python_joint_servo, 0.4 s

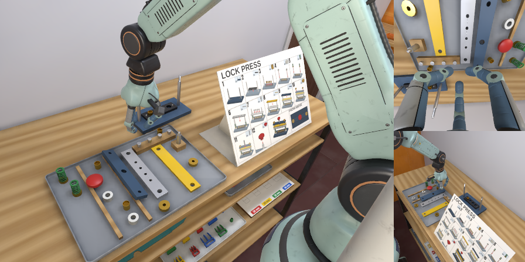R joints -17 29 100 -1 39 -43, 509 165 136, 11 5 -99, 48 87 10, 28, tips 0 -22 147, 19 11 147, -19 11 147. Torso joints 309. Base. Camera -29 428 612, 57 -52 -64, -61 -79 9
arm.servo_j([-0.304, 0.506, 1.739, -0.021, 0.688, -0.744])
arm.gripper.move(0.028)
arm.move_thumb(0.000, -0.022, 0.147)
arm.move_index(0.019, 0.011, 0.147)
arm.move_middle(-0.019, 0.011, 0.147)
torso.move(0.309)
base.move(0.000, 0.000, 0.000)

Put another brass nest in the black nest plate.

arm.servo_j([-0.476, 0.496, 1.866, -0.064, 0.644, -0.379])
arm.move_middle(-0.020, 0.011, 0.147)
